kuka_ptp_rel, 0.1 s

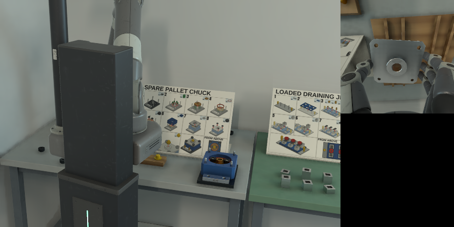R joints -26 35 14 109 -23 41 -61, 473 318 852, 1 2 -100, -13 99 2, 124, tips 0 -76 176, 30 72 179, 0 72 179, -30 71 178. Torso joints 742. Base. Camera -1125 -732 1575, 85 41 -34, 44 -90 3

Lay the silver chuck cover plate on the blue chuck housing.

PTP_REL {A1 1.50, A2 -3.54, A3 0.80, A4 4.59, A5 1.41, A6 -1.21, A7 0.11}
GRIP(109.5)
